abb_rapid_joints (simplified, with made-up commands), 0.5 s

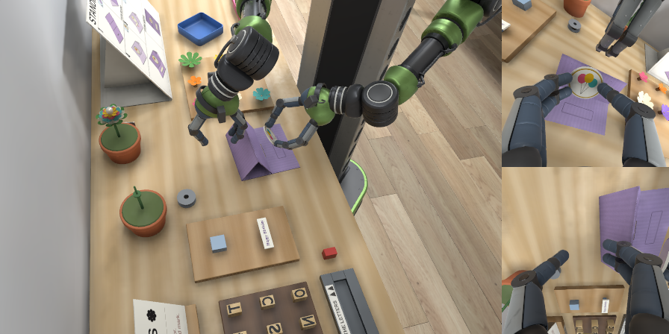R joints -33 -6 105 -38 -87 -109, 416 -87 890, -2 -2 -100, -77 64 0, 49, tips 0 -33 145, 12 33 147, -12 33 147. L joints -12 -32 105 81 -65 26, 325 14 889, 60 -53 -59, -45 -84 29, 36, tips 0 26 145, 12 -27 146, -12 -27 147. Torso joints 736. Base. Camera 861 269 1564, -50 -30 -81, -55 83 4
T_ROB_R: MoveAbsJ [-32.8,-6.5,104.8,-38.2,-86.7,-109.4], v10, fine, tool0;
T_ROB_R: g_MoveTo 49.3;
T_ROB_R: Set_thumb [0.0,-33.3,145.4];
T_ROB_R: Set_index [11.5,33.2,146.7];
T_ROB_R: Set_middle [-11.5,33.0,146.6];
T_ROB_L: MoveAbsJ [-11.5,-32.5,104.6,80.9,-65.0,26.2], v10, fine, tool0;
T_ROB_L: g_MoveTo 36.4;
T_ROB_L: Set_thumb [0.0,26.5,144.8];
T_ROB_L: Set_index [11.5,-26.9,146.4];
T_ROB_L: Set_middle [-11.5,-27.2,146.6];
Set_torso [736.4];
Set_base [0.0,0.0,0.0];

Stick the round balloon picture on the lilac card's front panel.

T_ROB_R: MoveAbsJ [-32.4,-7.6,105.9,-37.7,-85.3,-109.2], v10, fine, tool0;
T_ROB_R: Set_thumb [0.0,-32.8,145.2];
T_ROB_R: Set_index [11.5,33.4,146.7];
T_ROB_R: Set_middle [-11.5,33.3,146.5];
T_ROB_L: MoveAbsJ [-20.1,-32.8,96.7,93.6,-55.8,10.9], v150, fine, tool0;
T_ROB_L: g_MoveTo 21.7;
T_ROB_L: Set_thumb [0.0,19.3,142.8];
T_ROB_L: Set_index [11.5,-21.1,145.1];
T_ROB_L: Set_middle [-11.5,-20.6,145.2];
